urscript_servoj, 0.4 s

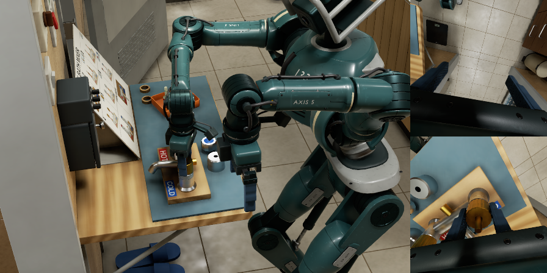R joints 95 12 -98 93 94 -83 104, 425 15 100, 0 0 -100, 40 92 0, 41. L joints -2 135 7 81 134 -99 -1, 372 466 395, 0 0 -100, 0 100 0, 110. Torso joints 346. Base. Camera 601 1456 1263, -13 -80 -59, -98 19 -4
servoj([1.6576, 0.2121, -1.7115, 1.6282, 1.6485, -1.4456, 1.8137]) # right
rq_move(159) # right
servoj([-0.0367, 2.3555, 0.1291, 1.4160, 2.3447, -1.7340, -0.0194]) # left
rq_move(0) # left
set_torso([0.346])
set_base([0.000, 0.000, 0.0000])

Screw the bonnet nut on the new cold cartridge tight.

servoj([1.6770, 0.2124, -1.7403, 1.6394, 1.6592, -1.4123, 2.6805]) # right
rq_move(174) # right
servoj([-0.0335, 2.3517, 0.1258, 1.4236, 2.3418, -1.7293, -0.0169]) # left
set_torso([0.348])
